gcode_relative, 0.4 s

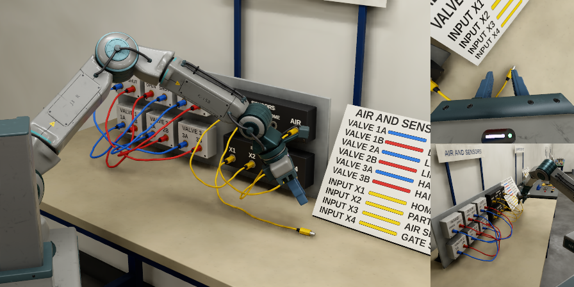R 99 -669 95, -10 -50 -86, -98 19 1, 34. Base. Camera -1398 -139 847, 91 -19 -36, -21 -98 -1

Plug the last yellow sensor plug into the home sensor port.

G91 G1 X-18.3 Y-0.3 Z-32.1 A-0.4 B-0.3 C-8.2 S34.3
